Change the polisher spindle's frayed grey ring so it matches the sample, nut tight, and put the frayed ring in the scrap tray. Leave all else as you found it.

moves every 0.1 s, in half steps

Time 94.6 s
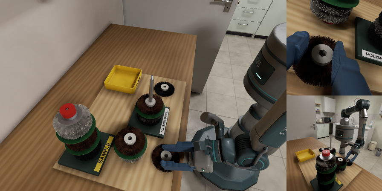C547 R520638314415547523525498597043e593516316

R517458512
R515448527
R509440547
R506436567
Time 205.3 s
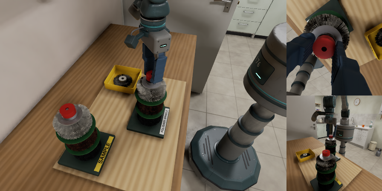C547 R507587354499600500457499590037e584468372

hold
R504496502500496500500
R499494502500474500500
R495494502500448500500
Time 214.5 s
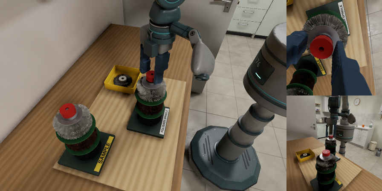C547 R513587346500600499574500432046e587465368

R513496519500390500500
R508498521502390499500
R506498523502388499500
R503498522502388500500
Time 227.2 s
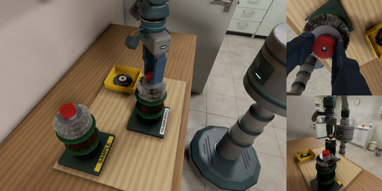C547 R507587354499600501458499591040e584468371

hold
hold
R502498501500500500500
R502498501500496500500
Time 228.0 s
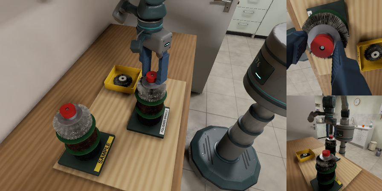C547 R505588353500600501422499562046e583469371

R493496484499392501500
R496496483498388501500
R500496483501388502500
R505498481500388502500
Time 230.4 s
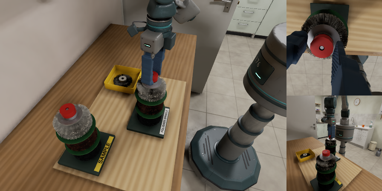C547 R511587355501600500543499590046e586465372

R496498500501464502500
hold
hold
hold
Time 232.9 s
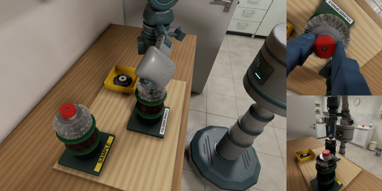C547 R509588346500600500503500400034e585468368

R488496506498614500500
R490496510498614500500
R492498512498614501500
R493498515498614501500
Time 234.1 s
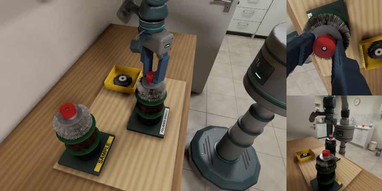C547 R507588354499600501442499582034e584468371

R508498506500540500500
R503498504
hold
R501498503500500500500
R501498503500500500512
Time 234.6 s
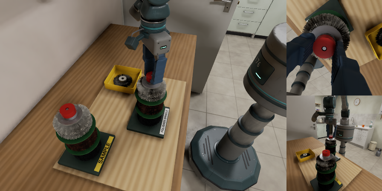C547 R507588354500600501457499590034e584468371

hold
hold
hold
R504496502
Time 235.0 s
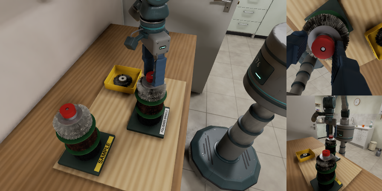C547 R507588354500600501458499591046e584468371

hold
R501496503500486500500
R495496502500462500500
R491498500500434500500
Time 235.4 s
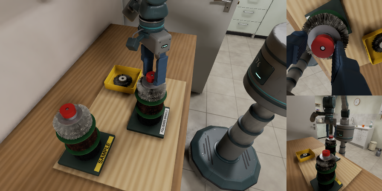C547 R506588354500600501441499580046e583468371

R490498494499410502500
R491496487499396502500
R494496482498390501500
R500498482501388502500
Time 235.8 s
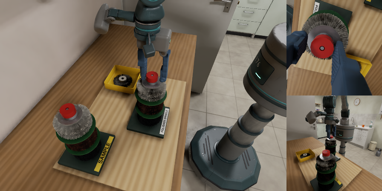C547 R504588351500600500403500525046e582470370

R504498483501388502500
R507496482498388500500
R511496484498390500500
R514498486499390502500
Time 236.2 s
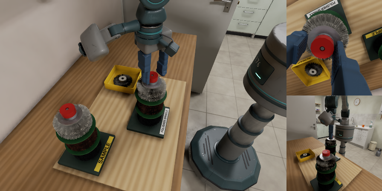C547 R505588347500600500423500436046e583470368

R518498488499388502500
R520496492500388500500
R522496498500388500500
R522496501498390501500
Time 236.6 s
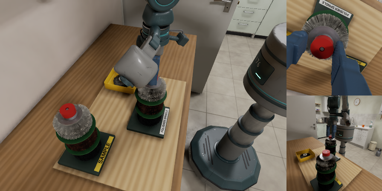C547 R509588345499600499498499400046e585468367

R523496505498390500500
R521498510500388498500
R520498512501388498500
R517496516500388500500
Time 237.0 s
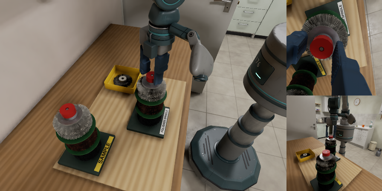C547 R513588346501600499573499432046e586466368

R514496520500388500500
R511498522500390500500
R506498522502390499500
R503498522502388501500
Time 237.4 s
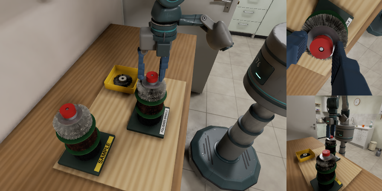C547 R514588351501600500600499509046e587465370

R498496522500388502500
R494496519500390500500
R490496518502392501500
R489498512502402501500
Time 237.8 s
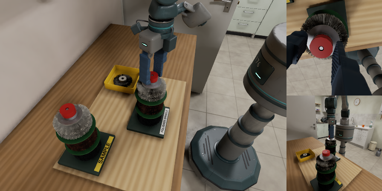C547 R513588354501600500568500573046e586465372

R490498507501422501500
R494498502501450502500
R498498501
R503496501500496500500
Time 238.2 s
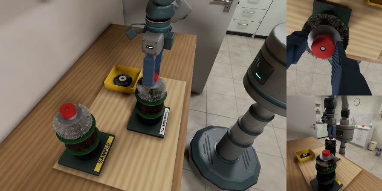C547 R511588355500600501534499594046e585466372

hold
hold
R503498501500502500460
R503498501500500500460
R503498501500500500460
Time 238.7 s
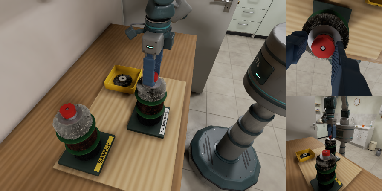C547 R511588354501600501534499594045e585466372

hold
R504496505500500500465
hold
R506496504500526500500
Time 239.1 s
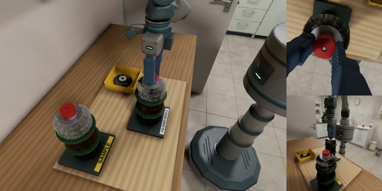C547 R511588354501600501534499594034e585466372

R512496498500570500500
R515496493500602500500
R513496491500612500500
R511496489500614500500
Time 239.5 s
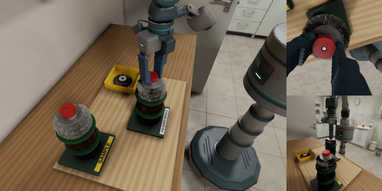C547 R513588353501600501578499562034e586465371

R507496488500614500500
R505496487500614500500
R502496488498612500500
R499496488498612500500
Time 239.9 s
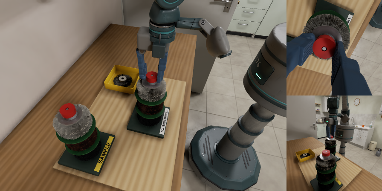C547 R513588349501600500596499471034e587465369

R495496489498614501500
R493496492498614501500
R492496494498614501500
R490496497497614500500
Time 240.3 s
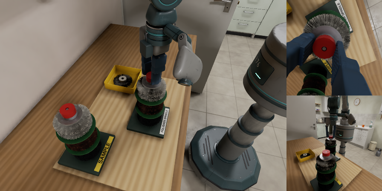C547 R511588346500600500541500409034e585467368

R489496500497614501500
R487496503498614500500
R488496506498614500500
R490496508498604500500
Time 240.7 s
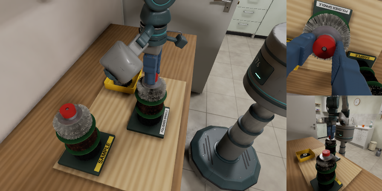C547 R508588346500600500468500405034e584469368

R493496510498588501500
R495496511498576501500
R497496508499568501500
R498496509499566502500
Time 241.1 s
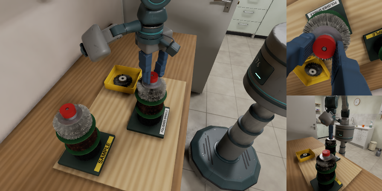C547 R505588348500600500415499448034e583470369

R498496511499566502500
R500496511500566500500
R501496511500566500500
R502496511500554500500
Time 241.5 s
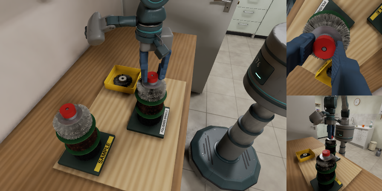C547 R505588350499600500400499492034e583470369

R502496506500530500500
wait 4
R504496504
R504494504
hold
hold
R504494504500506500525
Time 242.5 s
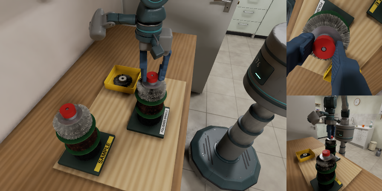C547 R505588350499600500400499502035e583470370

hold
hold
R504496504
hold
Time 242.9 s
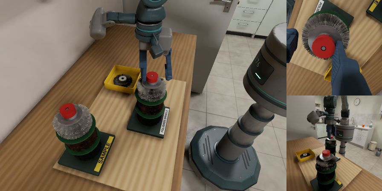C547 R504588350499600500400499504060e583470370

hold
R504486502
R504466502
R510442499
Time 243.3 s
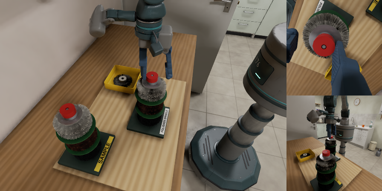C547 R505585351499600500400499505060e584468370

R520422497
R528424496
R528442496
R520466497
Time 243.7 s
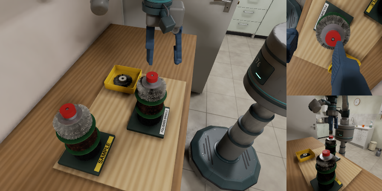C547 R509572350499600500400499505060e591460371

R510486499
hold
R502498502
hold
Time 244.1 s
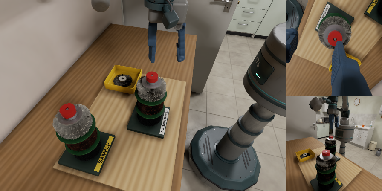C547 R510569349499600500400499505060e592459371

hold
hold
hold
hold
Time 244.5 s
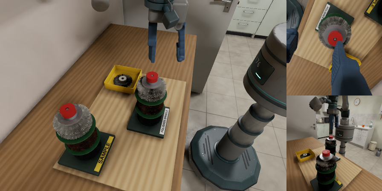C547 R510569349499600500400499505060e592459371

hold
hold
hold
hold
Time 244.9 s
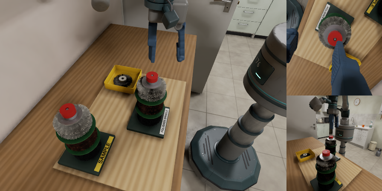C547 R510569349499600500400499505060e592459371

done
